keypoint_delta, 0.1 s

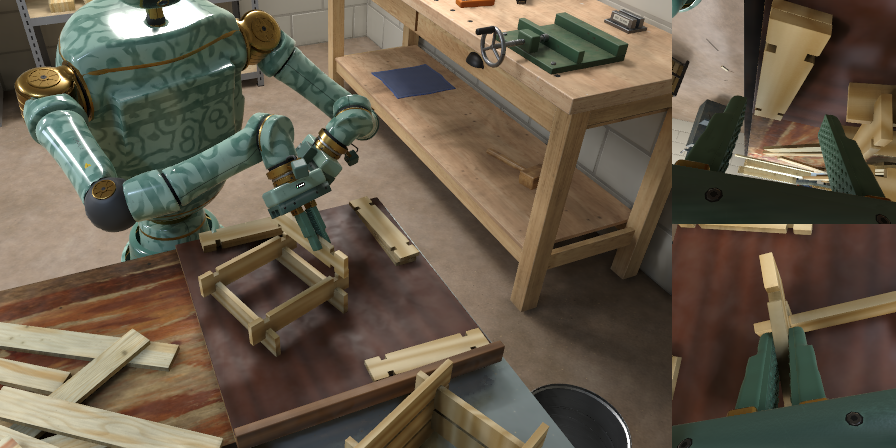R -28 715 869, 43 76 -48, -76 1 -65, 9. L -95 757 1078, -63 74 -25, 39 2 -92, 57. Base. Camera 856, 0 61 79, 100 0 0

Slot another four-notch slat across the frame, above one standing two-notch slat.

R500510500492501495506501507 L496512501500500501502502502 B500500500
